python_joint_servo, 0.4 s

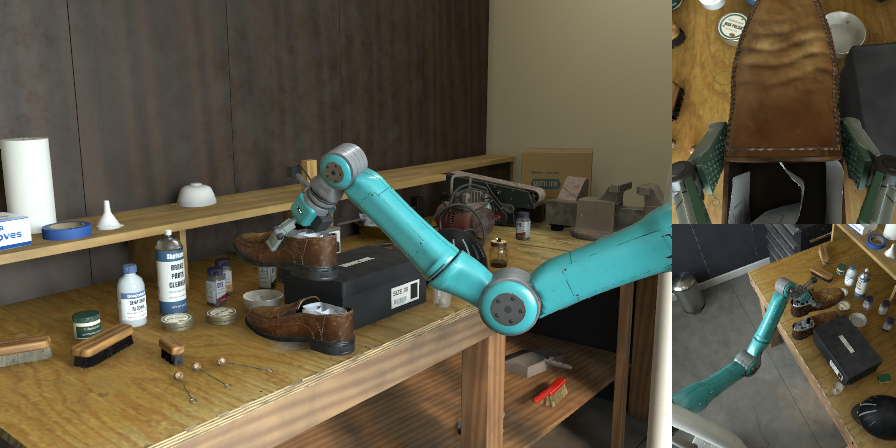R joints 19 56 77 -17 -93 -160, 1082 -349 220, 48 -49 -73, -73 -69 -2, 82. Camera 1028 1082 534, -3 -98 -19, -100 4 -2
arm.servo_j([0.339, 0.984, 1.351, -0.301, -1.626, -2.788])
arm.gripper.move(0.082)

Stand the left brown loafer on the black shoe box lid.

arm.servo_j([0.461, 0.937, 1.470, -0.274, -1.687, -2.847])
arm.gripper.move(0.072)
